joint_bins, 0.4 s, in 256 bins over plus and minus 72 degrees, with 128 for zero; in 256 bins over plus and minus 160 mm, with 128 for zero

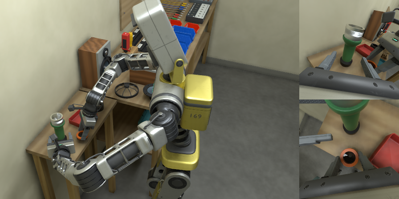R joints 69 23 -90 102 -127 73 55, 443 -6 901, 30 17 -94, 48 -88 -1, 55. L joints 74 44 -113 86 38 26 -146, 520 70 937, 40 -88 -24, -91 -42 0, 76. Torso joints 472. Base. Camera 34 1005 1960, 7 -78 -62, -99 -13 4

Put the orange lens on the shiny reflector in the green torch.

131 129 131 131 132 132 128 118 128 128 128 128 128 128 128 176 128 128 128 128
